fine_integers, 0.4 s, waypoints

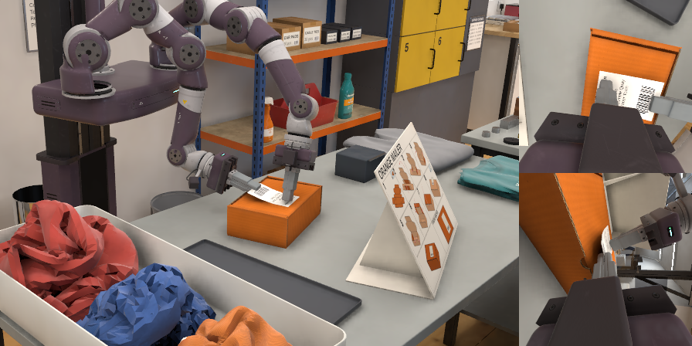R 443 -24 98, 97 2 -26, 26 0 97, 0. L 541 -34 98, -1 -33 -94, -100 -1 1, 0. Base. Camera 1139 -1485 731, -40 85 -34, 90 43 3
44345,-2438,9771,13883,14131,10893,30,54116,-3378,9802,20456,-20199,3419,0,0,0,0

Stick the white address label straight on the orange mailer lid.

44305,-2451,10011,13876,14131,10888,1330,54079,-3390,9250,20464,-20203,3445,0,-7,-7,-1
